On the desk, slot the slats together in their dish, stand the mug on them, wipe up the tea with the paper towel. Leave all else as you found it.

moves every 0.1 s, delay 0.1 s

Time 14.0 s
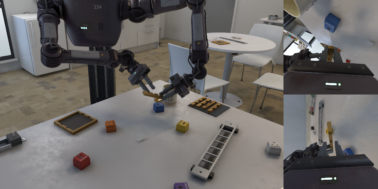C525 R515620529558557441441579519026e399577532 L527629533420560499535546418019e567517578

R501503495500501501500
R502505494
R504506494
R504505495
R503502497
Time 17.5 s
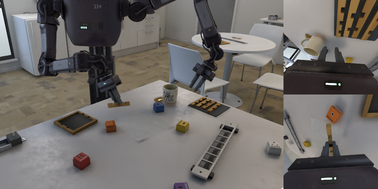C525 R473633516542588478428548550011e383604566 L574631563452586483561519423027e563503586

R494497497504499501500e497488471 L509501509500499497500
R496496498503499501500e469468438 L508502508500499497500
R485503498504500503500e462462439 L508502508499499497500
R481505498505501503500e477474466 L508501508499499497500
R485502499505500502500e490487485 L508501509499499497500
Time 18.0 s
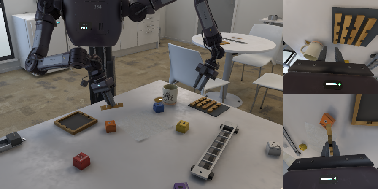C525 R467634514538591485426540554011e372592545 L579632567457588482563515424027e564503588

R488500499505500501500e495491490 L509502510499499497500
R483501497506500502500e491488488 L514504512499498495500
R468505494510499505500e482475479 L525509521499497491500
R455508491515499506500e474464473 L532513527498496490500
R450508490517500507500e474461475 L528516524498496491500
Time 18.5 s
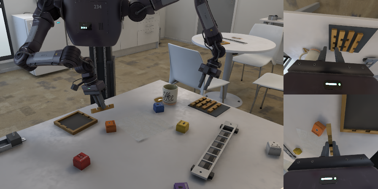C525 R453636511532595501423525559011e363581536 L591637577469593478568505427027e565507590

R450508490516500507500e480463480 L519518517499498493500
R454510491515500506500e487466484 L509516509
R462513493513500505500e493472487 L502511503
R475513495508500504500e500482490 L499505501
R486512498504500502500e503490493
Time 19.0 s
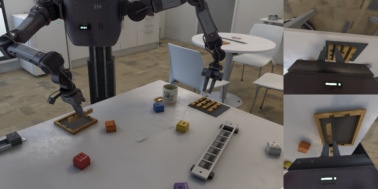C525 R431643506522594525422501563011e355565528 L596644581475594476569500428027e568514592

R494511500e503495496
R498509501e503499498
Re503500498
hold
hold
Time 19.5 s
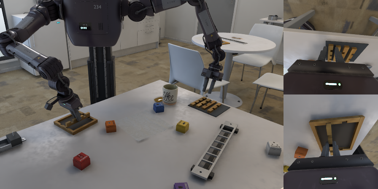C525 R429647506521594526422500562011e356563527 L596644581475594477569500428027e568514592

hold
R500500501500499500500 L499505501
R500502501e504496497 L500511502500499500500
R500503501e503494496 L500514501
R500503501e503495497 L499514500
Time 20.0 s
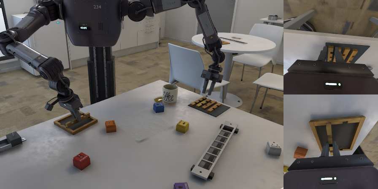C525 R430647506521594527421500562011e356562527 L597648581475594476570501429027e568518592

R499502501e503496497 L496510498
R499501501e502495497 L495505496499500499500
R499501501e502495497 L493502495
R499501500e503495497 L493499495
R499502500e503495497 L495499498
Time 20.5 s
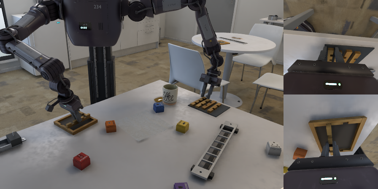C525 R430649506521594527421500562011e357559525 L594651579476594476570500429027e569519592

R499503501e503496497 L498499500
R499504502e502497498
R500504501e503497498
hold
hold
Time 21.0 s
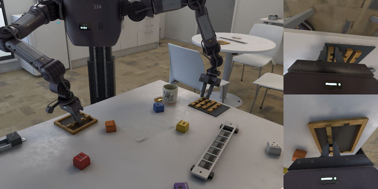C525 R430650506521594527421500562011e357557524 L594651579476594476570500429027e569519592

hold
hold
hold
L499499500
hold
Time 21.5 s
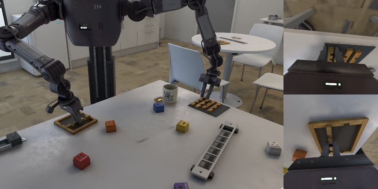C525 R430650506521594527421500562011e357557524 L594651579476594476570500429027e569519592

hold
hold
R499501501500500500510 L499499500500500500473
R499501501500500500508
hold
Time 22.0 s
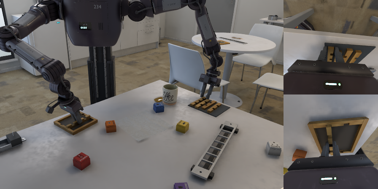C525 R430650506521594527421500562011e357557524 L594651578476594476570500429027e569519592

hold
hold
hold
hold
R499497501 L500496501
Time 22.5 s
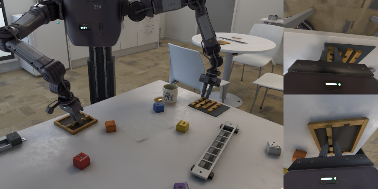C525 R430651506521594527421500562019e357558524 L594651578476594476570500429019e569519592

R499493501 L500490501
R500486501 L499478501
R501479501500501500500e498489497 L499465501
R507476500502505500500e503481493 L495456498499501500500
R517476500505510501500e514479489 L488452493497503499500e484460493
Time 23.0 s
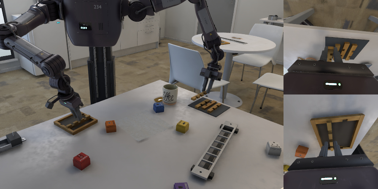C525 R431642506522594527424499564019e356552523 L593637578476594475570499428019e565506591

R523477501507512503500e520484490 L479457485493506498500
R524480500507513503500e522491491 L469467475489509497500
R524483500507514503500e522491492 L462478469487510497500
R524485500506514503507e520491494 L458485467486511496500
R524486501506513502500e519493495 L456491467485512495500
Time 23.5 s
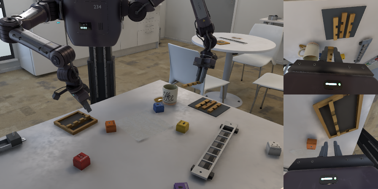C525 R445632506524591533443486581019e367546518 L576621564477589461556480420019e556490589

R524486501507513502500e521494495 L456494467485512496500
R524486500507514503500e522496496 L457497466486511496500
R525486500507514503500e522496497 L457499466486511495500
R525487501507514502500e520493497 L456501467486512496500
R524488501506513502500e519494498 L457501468485512496500
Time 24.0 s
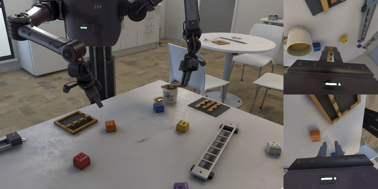C525 R459625505529588539467472590026e377542516 L552621544473578444535454419019e557491589

R524487500506513502500 L456501467485511495500
R525487500506514502500 L456502467486511495500
R525488501507514503500 L456502468486511496500
R525489501507513503500 L456502468486511496500
R526489502507513502500e521496501 L456502468485512495500
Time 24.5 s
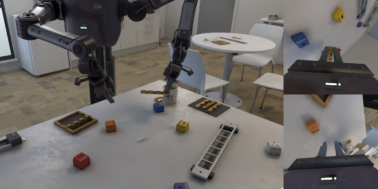C525 R473618505535584541492459591026e388543517 L528622525466563431513430430019e565506590

R526491502506514502500e519494500 L456501468485512495500
R524494503505512502500e518500503 L458501470487511496500
R522498505505510502500 L460501473488510496500
R516503506503507501500 L469500479490507497500
R509507506501503500500 L480500487493505498500
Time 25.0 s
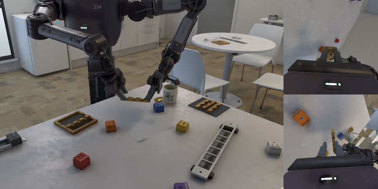C525 R487617507540582541512450586026e396543518 L507623509456549425495415448019e570528590

R503505504 L489500494
R499501502 L495499499499501499500
hold
hold
hold
